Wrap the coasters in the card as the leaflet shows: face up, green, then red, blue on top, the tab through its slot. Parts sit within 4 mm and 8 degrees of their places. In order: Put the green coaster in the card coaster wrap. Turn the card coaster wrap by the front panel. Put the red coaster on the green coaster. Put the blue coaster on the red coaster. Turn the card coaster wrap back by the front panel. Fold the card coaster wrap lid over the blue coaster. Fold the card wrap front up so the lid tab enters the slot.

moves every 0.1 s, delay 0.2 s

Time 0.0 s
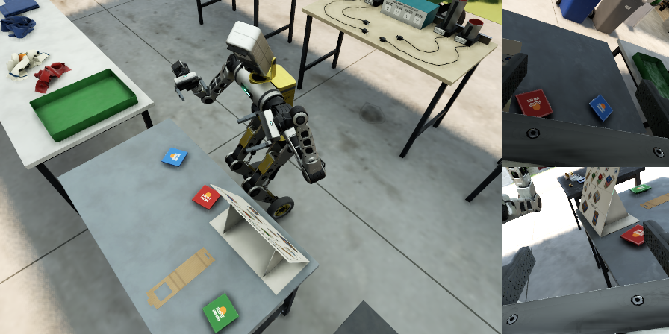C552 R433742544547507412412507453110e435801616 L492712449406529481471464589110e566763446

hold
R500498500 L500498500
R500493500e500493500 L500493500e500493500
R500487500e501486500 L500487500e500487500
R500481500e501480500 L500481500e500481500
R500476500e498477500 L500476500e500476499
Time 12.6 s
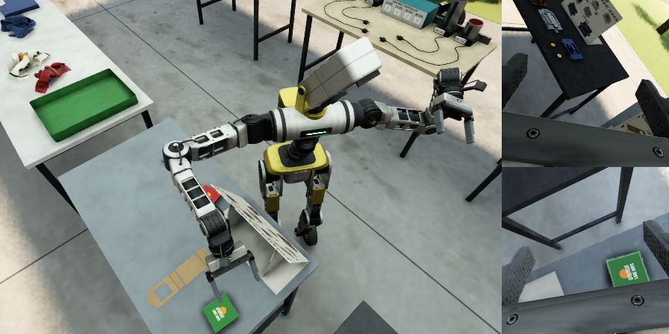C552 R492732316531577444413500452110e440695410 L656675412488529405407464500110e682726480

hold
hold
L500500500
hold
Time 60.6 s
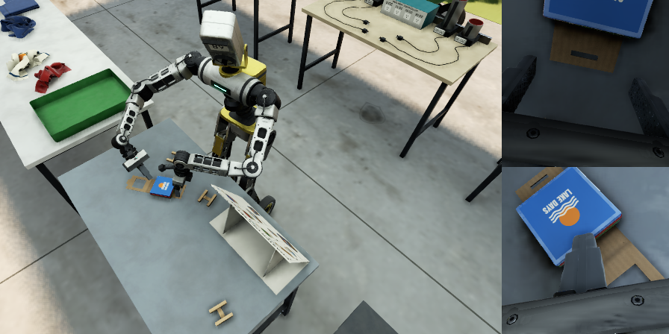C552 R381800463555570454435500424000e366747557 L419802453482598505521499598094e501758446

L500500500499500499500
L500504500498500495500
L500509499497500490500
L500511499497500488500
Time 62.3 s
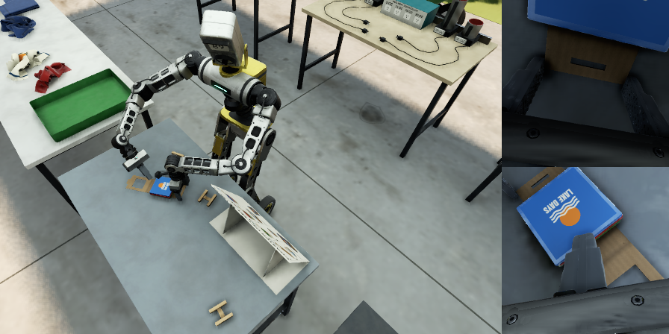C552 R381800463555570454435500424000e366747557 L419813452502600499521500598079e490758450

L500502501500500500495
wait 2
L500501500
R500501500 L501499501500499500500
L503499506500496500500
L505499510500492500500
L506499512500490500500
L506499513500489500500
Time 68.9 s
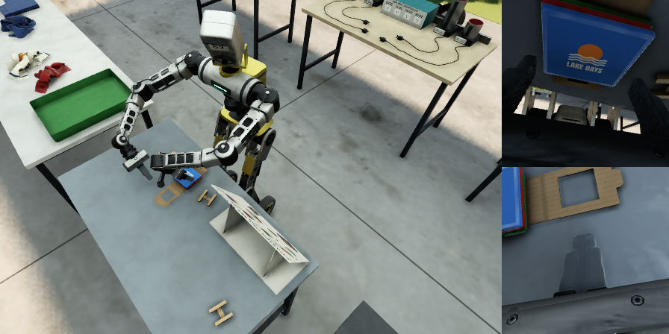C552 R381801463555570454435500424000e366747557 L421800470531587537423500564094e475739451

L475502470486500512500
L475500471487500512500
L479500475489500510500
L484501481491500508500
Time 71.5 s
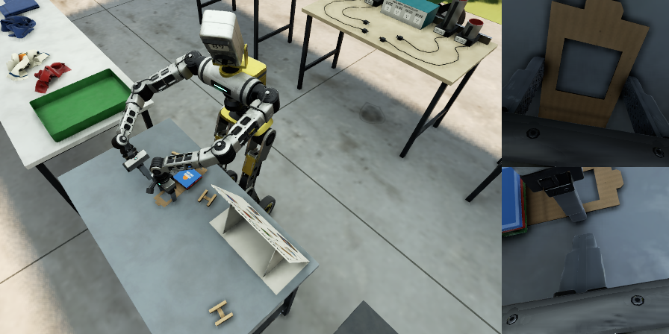C552 R382801463555570454435500424000e366747557 L402813448498600498424500565079e472739453

L500498499491500509500
L501495500487500512500
L501493500486501512500
L501492501486501512500
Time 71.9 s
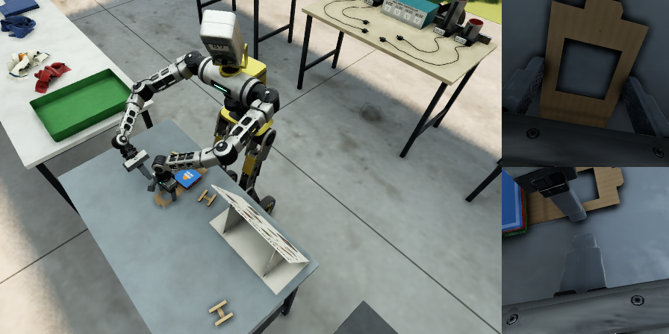C552 R381801463555569454435500424000e366747557 L402812448492599491424500564079e475738450

R501501498499499500500 L501491501486500512500
R505509492499500499500 L502491502486500512500
R510518485499501498500 L502491502486500512500
R514519482499501498500 L503491503486500512500
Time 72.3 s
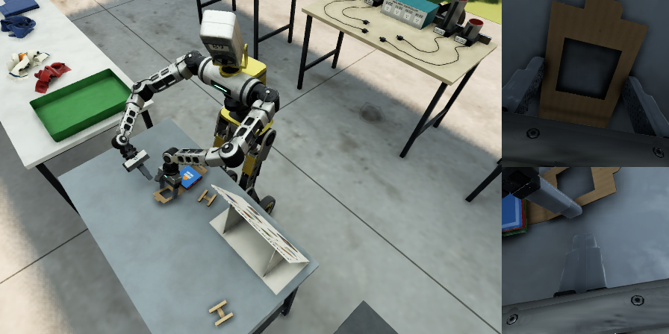C552 R382801462555569453436500423000e366747557 L402809448475592471424500565079e482735445

R515515482498500499500 L503491503486500512500
R515510484 L503492503487500511500
R516506485 L502493503490500509500e500500500
R516503485 L501495502494500505500e500500500
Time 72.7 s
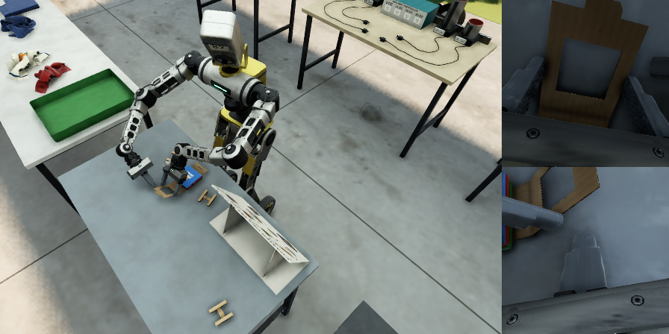C552 R387808456557567452435500424000e370752550 L404805449459578453424500565079e485735444

R515502486
R510502492
hold
R500500500
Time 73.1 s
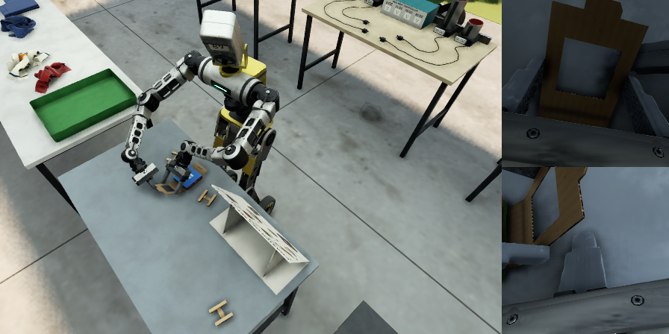C552 R393809450557567452435500424000e374753544 L404803450453569446424499565079e485736444

hold
L500500500500500500531
L500500499
L501498501
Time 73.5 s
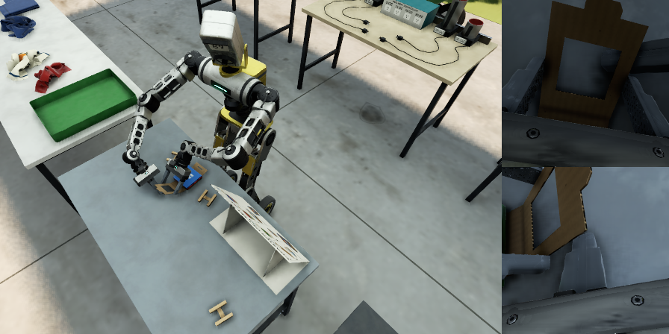C552 R394810449556567452435500424000e375753543 L404803450453569446424499565079e485736444

L508486509
L516475519499500500500
L526479530e502489497
L532492538
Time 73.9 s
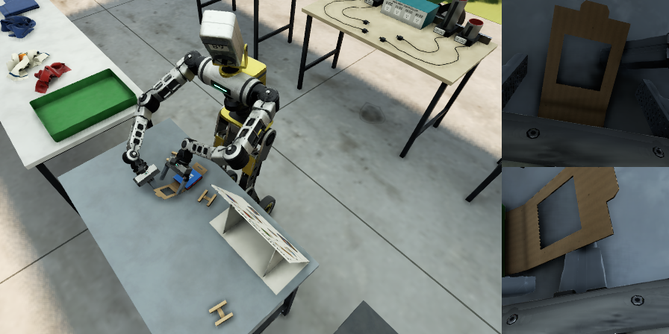C552 R394810449557567452435500424000e375753543 L406799453453569446424499565110e486735443

L535501542
L536507542500500500500e492513507
L532508538499500501500e485505508
L527507532e479498511
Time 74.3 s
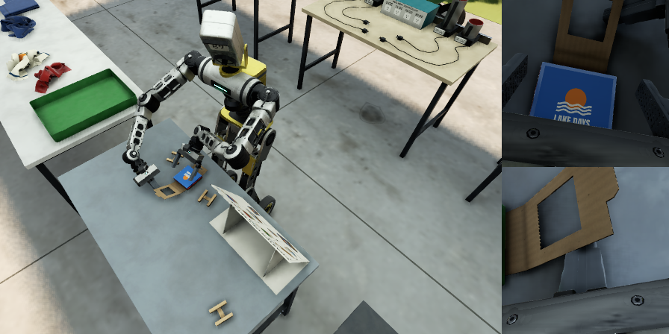C552 R394810449556567452435499424000e375753543 L420796469452569445424500565110e486734443

L516504519e485497508
hold
hold
hold
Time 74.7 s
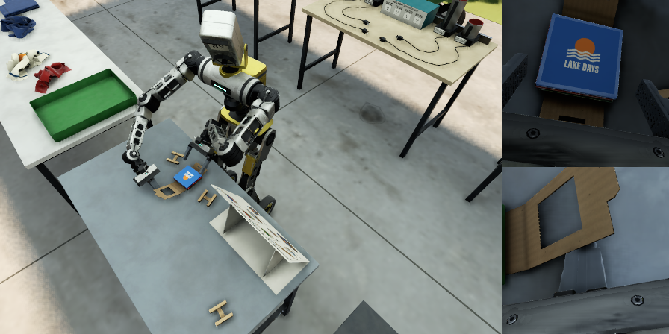C552 R394810449556567452435499424000e375753543 L429798479452568445424500565110e480735447

R500500500500501500500 L495511494502499498500
L491521489503499496500
L492522488503499497500
R500500500501500500500 L495518492502500499500
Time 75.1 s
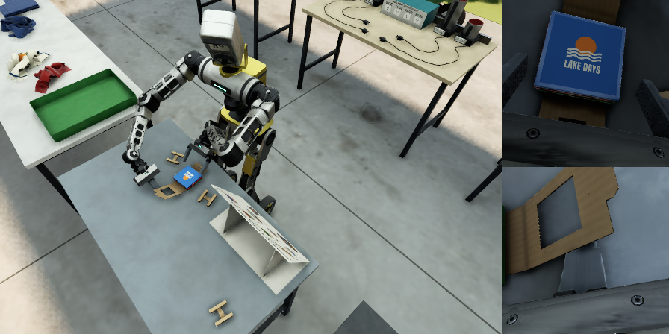C552 R394810449556567451435499424000e375753543 L428801478454570445424500565110e480735447

R500500500 L497516496
L498515498
L498509499
hold
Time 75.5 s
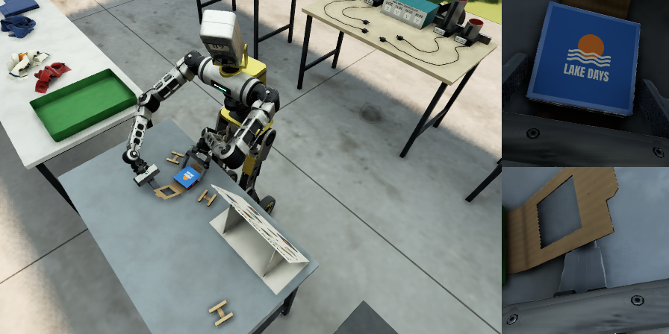C552 R394810448556567452435500424000e375753543 L426809475455572447424500564110e482738446

hold
L500500500500500499486
hold
hold
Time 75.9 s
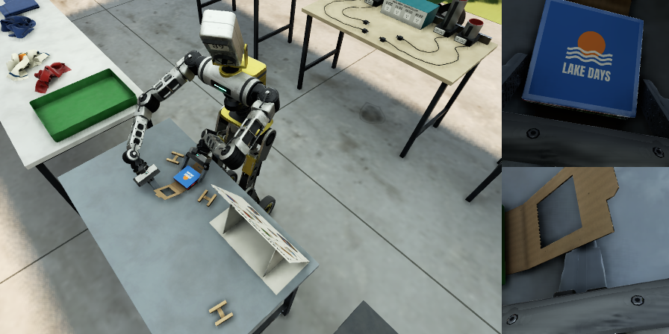C552 R394810448556567452435500424000e375753543 L425810475455572447424500565110e482740447

hold
R500498499500500499540 L500500500
R499488497500500498540 L500501500500500500495
R499476496500499497540 L500502500
R508471506502499497513e488485507
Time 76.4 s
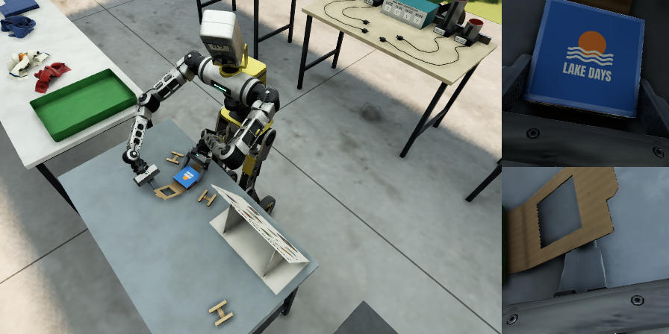C552 R394810448556567452435500424000e375753543 L425810475456572447424501564100e481740447

R516473518504500496500e482484519
R521481527506500495500
R523489529507500494500
R522499526507500494500
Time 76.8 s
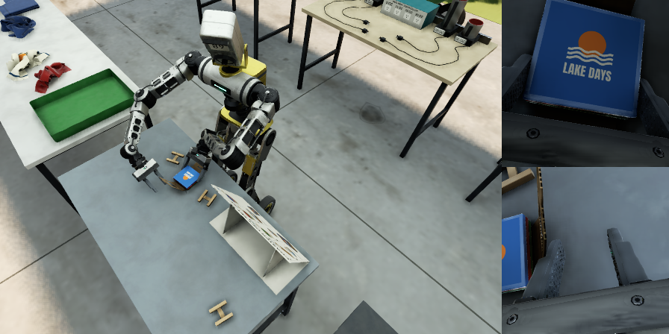C552 R396800450559566453435504424044e370747546 L425810474456572446423501564100e481740447

R519507523505500495500
R515513518503499497500
R511516513
R507516508
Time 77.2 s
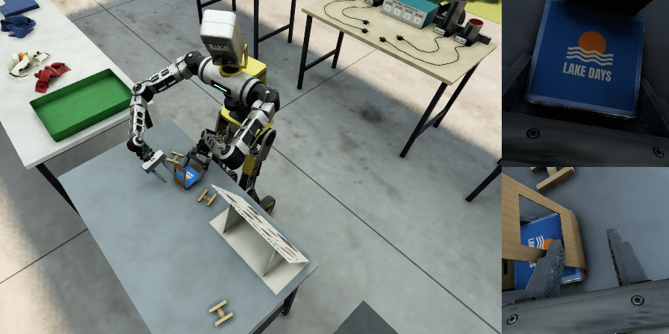C552 R406797462565565459436517425044e366747555 L425810474456572446423501564100e481740447

R504515506
R504509506
R506505507
R506502507
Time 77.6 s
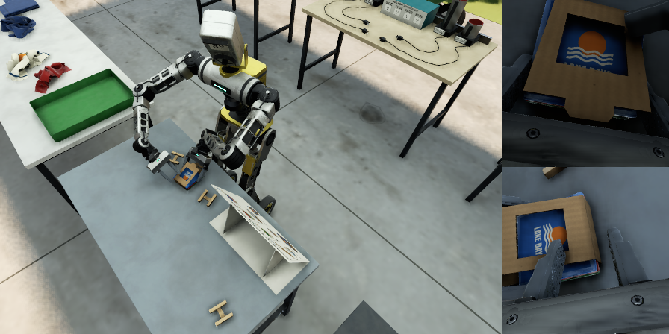C552 R410803466566564460436519425044e367750557 L425810475456572446423501564100e481740447

R505502506
R503503504
R501503501
hold
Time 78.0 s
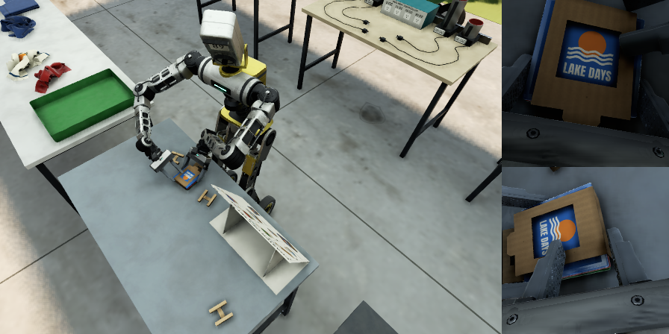C552 R412805469565564460436518425044e366750560 L425810475456572446423501564100e481740447

R501502500
hold
hold
R500502500 L500501500
L500500500501500500510
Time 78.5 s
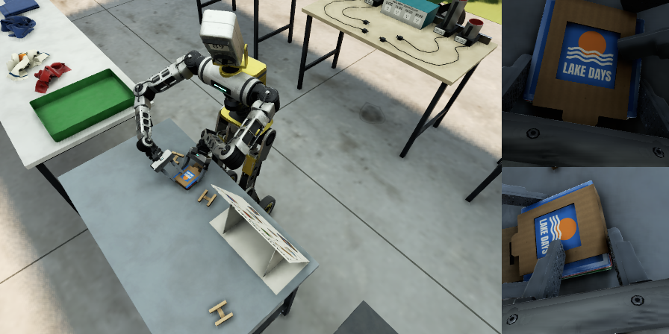C552 R413805469565564460436518425044e366750560 L425810475456572446423501564100e481740447

hold
R500502500
hold
L502500502
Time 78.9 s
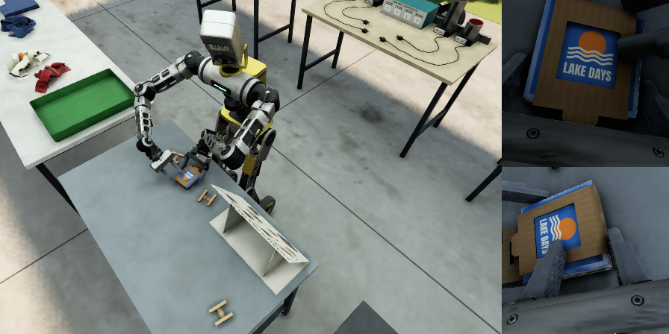C552 R413806469566564460437519425044e366751560 L425810475456572447423500564110e482740447

L509497511504500497500e499495499
L517494521509500493500
L522491527512500490500
L525492529512500489500
L522495526512500489500
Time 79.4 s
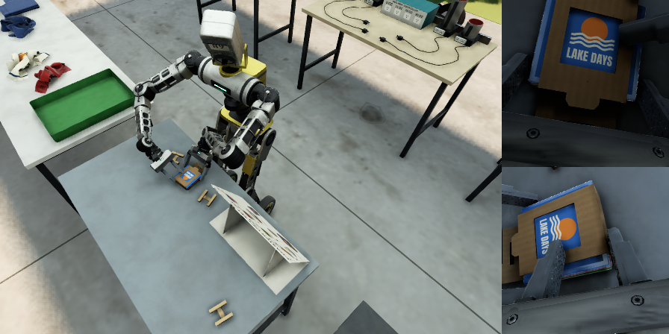C552 R413806469566564460437519425044e367751560 L428809478458576450423500564110e482738446

L519499522513500489460
L513503515511500491460e505500497
L507506509509500493466e504500498
L502508503507500494500
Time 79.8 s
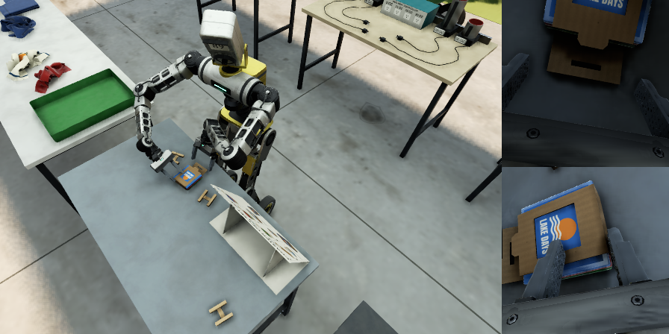C552 R413806469566564460437519425044e367751560 L438807489471589465423500564107e484739445

L501509501507500494500
L500509500507500494500
L500509499507500495500
L498505497
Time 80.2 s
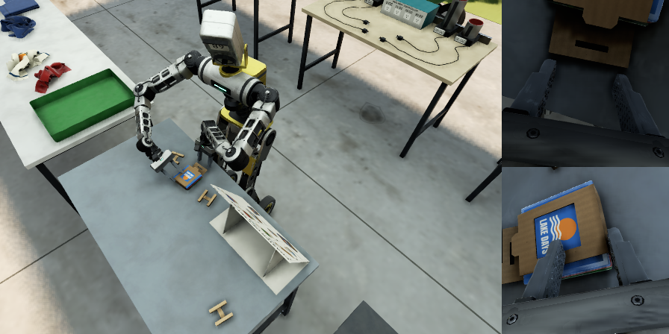C552 R413806469566564460437519425044e366751560 L441810493482596478423500564058e486739444

L496501496499500500500
R500502500500500501500 L495497495494500505500
L495495494489500509500
L493492492487500511500
